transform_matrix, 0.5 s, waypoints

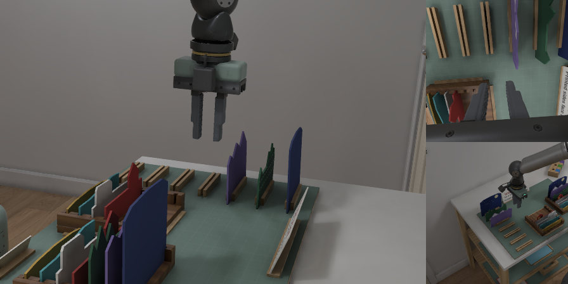R 429 321 137, 0 0 -100, 100 0 0, 24. Base. Camera 694 -639 413, -25 93 -28, 96 27 5
matrix: 0.000 1.000 -0.002 0.429 1.000 0.000 -0.003 0.321 -0.003 -0.002 -1.000 0.137; gripper: 0.024
base: 0.000 0.000 0.000

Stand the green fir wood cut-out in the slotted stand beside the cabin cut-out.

matrix: 0.000 1.000 0.002 0.521 1.000 0.000 0.000 0.416 0.000 0.002 -1.000 0.110
